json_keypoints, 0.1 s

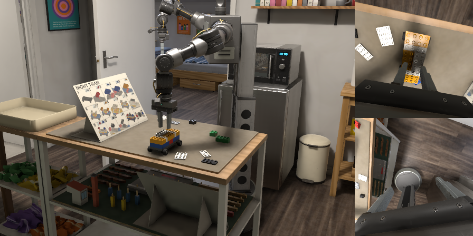R 404 -216 351, 0 0 -100, 0 -100 0, 110. L 387 694 121, 0 0 -100, 84 -55 0, 33. Base. Camera 377 2264 637, -3 -96 -29, -100 3 0
{"right": {"points": [403.8, -215.7, 471.1, 403.9, -150.7, 351.2, 403.7, -280.7, 351.1]}, "left": {"points": [387.0, 693.7, 240.8, 409.2, 679.0, 120.8, 364.5, 708.2, 120.8]}, "base": [0.0, 0.0, 0.000]}

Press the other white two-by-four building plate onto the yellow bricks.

{"right": {"points": [403.5, -215.3, 471.3, 403.6, -150.2, 351.3, 403.5, -280.2, 351.3]}, "left": {"points": [353.6, 708.8, 241.6, 387.9, 678.5, 121.5, 318.9, 739.0, 121.6]}}
